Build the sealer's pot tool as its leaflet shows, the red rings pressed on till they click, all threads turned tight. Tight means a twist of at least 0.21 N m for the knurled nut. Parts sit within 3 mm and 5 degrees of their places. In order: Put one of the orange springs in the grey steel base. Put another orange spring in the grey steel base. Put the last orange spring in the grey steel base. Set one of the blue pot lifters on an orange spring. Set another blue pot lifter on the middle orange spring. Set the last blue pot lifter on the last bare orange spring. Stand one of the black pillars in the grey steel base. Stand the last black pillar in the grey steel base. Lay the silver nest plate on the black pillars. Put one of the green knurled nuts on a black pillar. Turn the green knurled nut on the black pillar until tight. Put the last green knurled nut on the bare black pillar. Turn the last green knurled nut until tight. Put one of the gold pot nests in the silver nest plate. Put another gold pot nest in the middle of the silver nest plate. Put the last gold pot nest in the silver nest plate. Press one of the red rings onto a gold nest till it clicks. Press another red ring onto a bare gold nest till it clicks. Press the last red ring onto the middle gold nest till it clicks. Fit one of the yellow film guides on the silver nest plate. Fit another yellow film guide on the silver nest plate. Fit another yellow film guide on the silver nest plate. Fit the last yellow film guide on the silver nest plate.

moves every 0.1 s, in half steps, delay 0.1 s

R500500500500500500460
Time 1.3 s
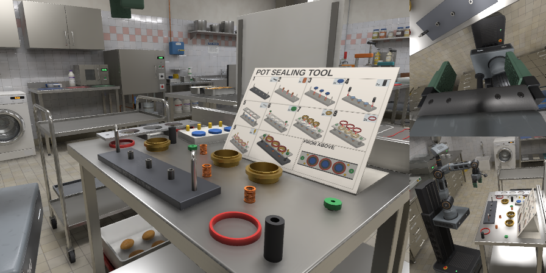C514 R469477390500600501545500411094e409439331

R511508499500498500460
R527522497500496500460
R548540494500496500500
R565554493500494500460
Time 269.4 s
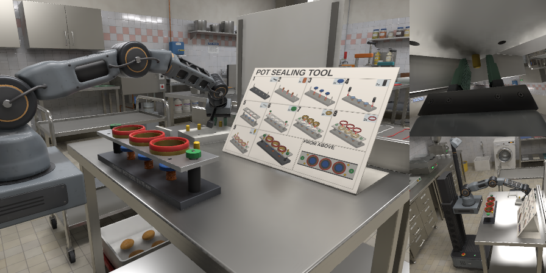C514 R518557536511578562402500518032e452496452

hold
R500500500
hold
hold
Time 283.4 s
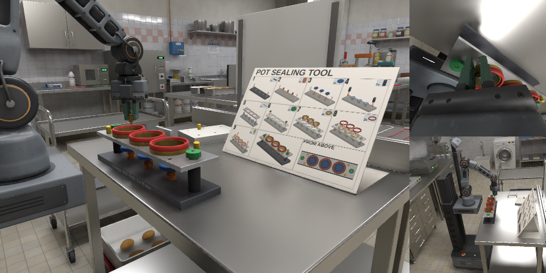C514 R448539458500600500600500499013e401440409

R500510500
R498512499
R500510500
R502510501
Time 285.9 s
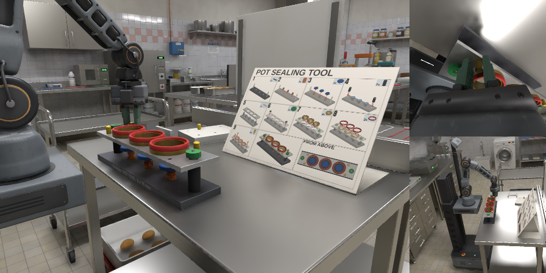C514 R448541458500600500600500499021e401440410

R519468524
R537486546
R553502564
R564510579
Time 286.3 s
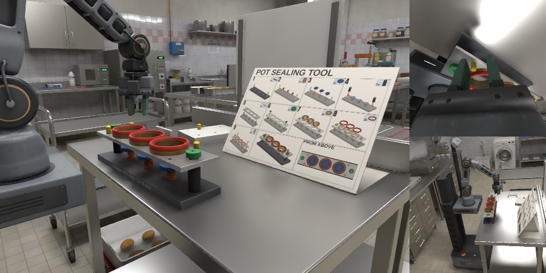C514 R454537465500600500600500499032e404440412

R568510586
R571510589
R573512590
R573516590
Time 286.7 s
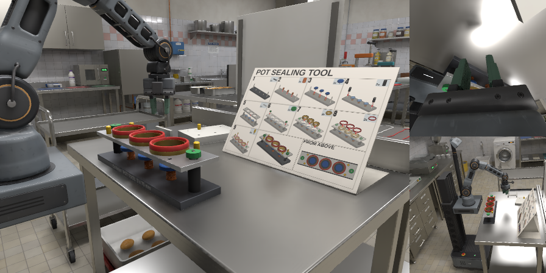C514 R468539483500600500600500499032e417447427

R571522589
R571526589
R570530587
R568534583
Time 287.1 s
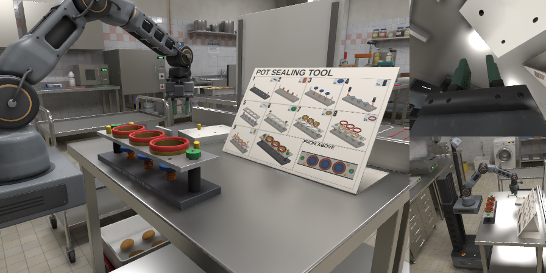C514 R485544504499600500600501499032e433464445

R564538579
R551534563
R536526544
R519514524
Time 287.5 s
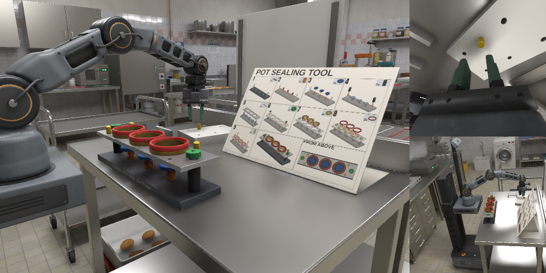C514 R495551518499600500600501499032e441484455

R509508511
hold
hold
hold
R499518502
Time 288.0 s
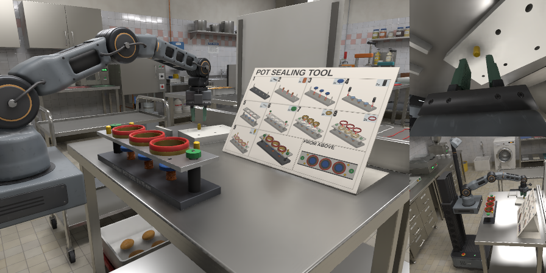C514 R497552519500600500600500499032e442486456

R500536503
R500544503
R500534500
R498518499
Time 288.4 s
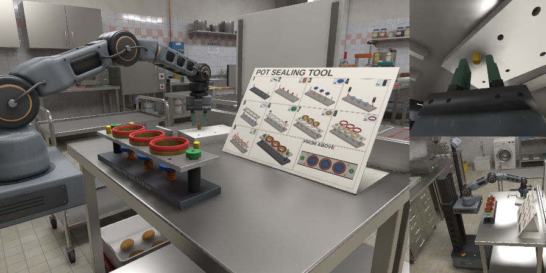C514 R497558520500600500600500499032e443489457

R500506500
hold
R500500500500500500476
hold
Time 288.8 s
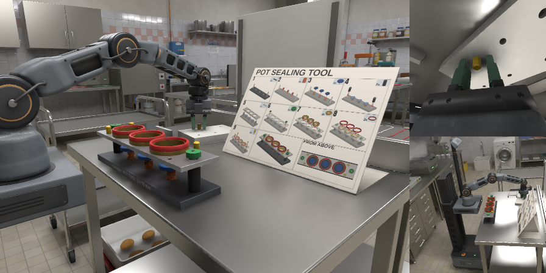C514 R496560520500600500600500499032e443489457

hold
hold
hold
hold
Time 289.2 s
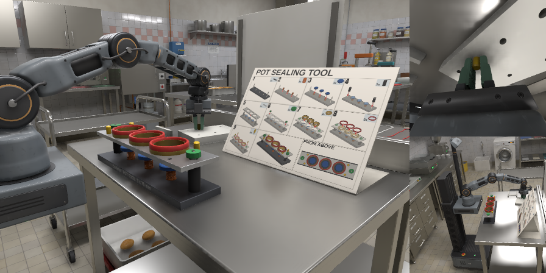C514 R496560520500600500600500499013e443489457

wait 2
R500492500
R500482500
R500468500
R500458497
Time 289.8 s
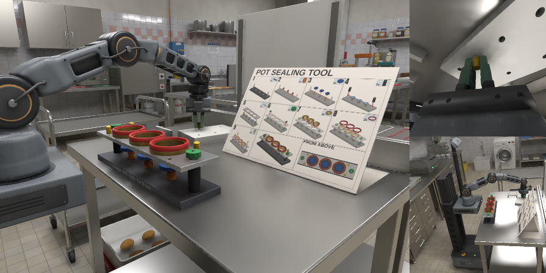C514 R496557520500600500600500499013e443488457

R500456484
R498464466
R496474438
R493482414
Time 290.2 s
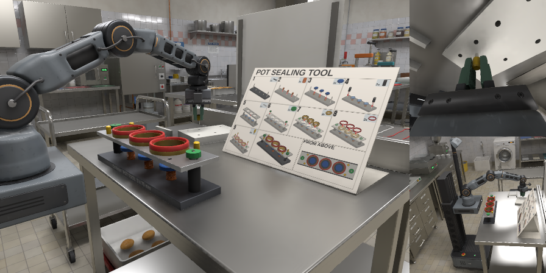C514 R496549513500600500600500499013e441478452

R491484397
R490480393
R489478390
R491480389
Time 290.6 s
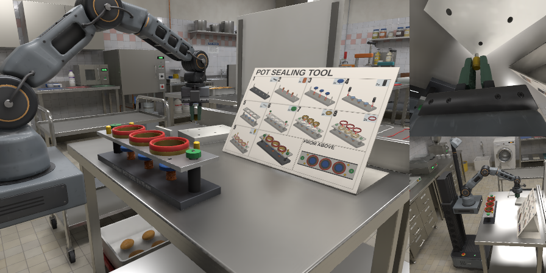C514 R494546490500600501600500499013e436462438

R491482389
R489482390
R489482390
R491484389
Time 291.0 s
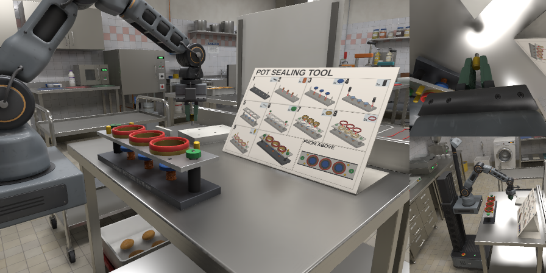C514 R492542467500600501600500499013e430452425

R491482389
R492480390
R492480390
R492482390
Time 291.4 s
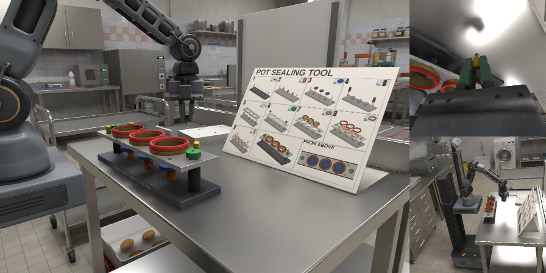C514 R490538444500600501600500499013e423446414

R491480389
R491480389
R491482389
R492486390
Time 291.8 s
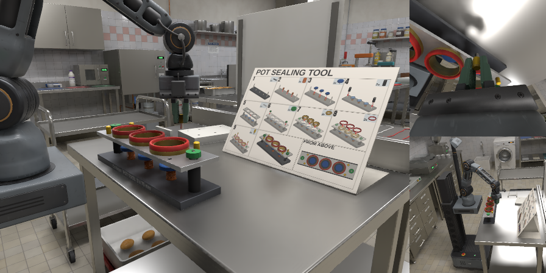C514 R488534420500600500600500499013e416442406

R492492387
R492498387
R492510393
R494518400
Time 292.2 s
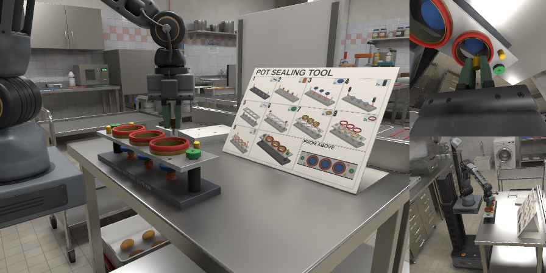C514 R487534397500600500600500499013e413442401

R496524422
R496524446
R499518470
R502508486500500500500
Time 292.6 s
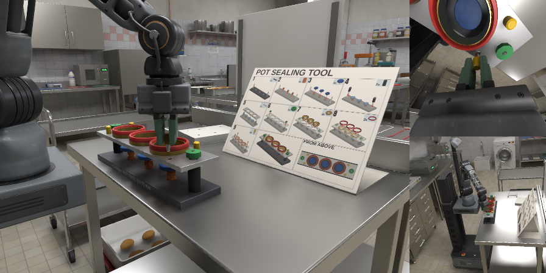C514 R486539385500600500600500499013e416442398

R501502496
hold
R500500500
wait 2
R502502501
R504506501
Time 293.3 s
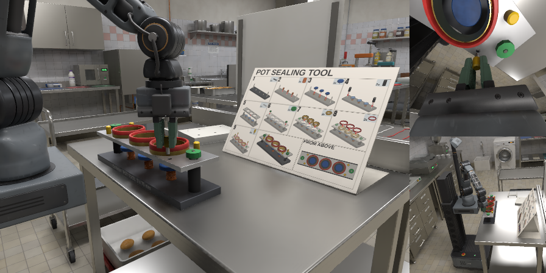C514 R486539384500600500600500499013e416443398

R504508501
R502510501
R500510500
R500508500
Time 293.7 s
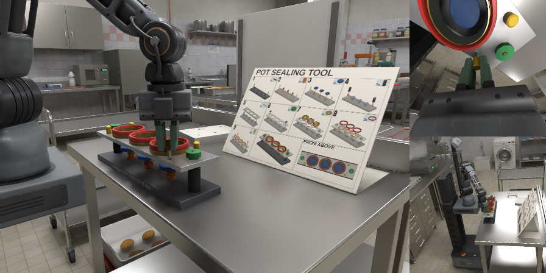C514 R486541385500600500600500499013e418443398

R500508500
R500510500
R500510500
R500510500
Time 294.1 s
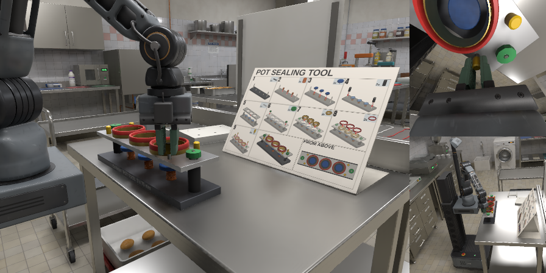C514 R486543385500600500600500499013e419443397

R500508500
R500508500
R500506500
R500506500500500500510
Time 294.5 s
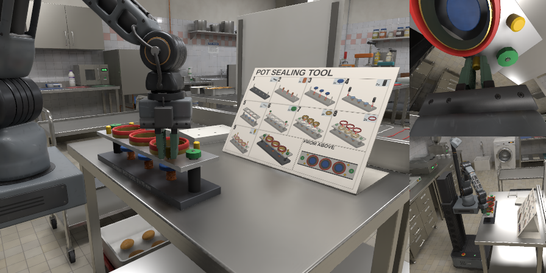C514 R486545385500600500600500499013e420444397

R500504500500500500508
hold
hold
hold
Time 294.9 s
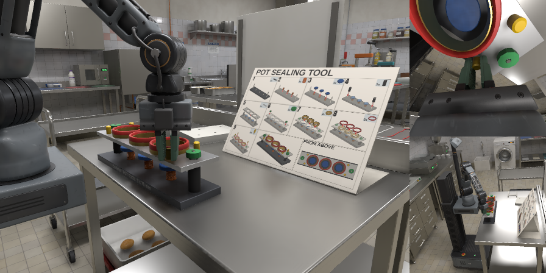C514 R486545385500600500600500499021e420444397

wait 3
R500492500
R500484500
R500474500
R500466500500500500539
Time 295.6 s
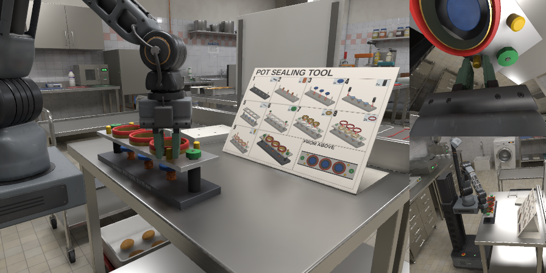C514 R486544385500600500600500499021e420444397

R497452497
R492438493
R484424488
R476416482
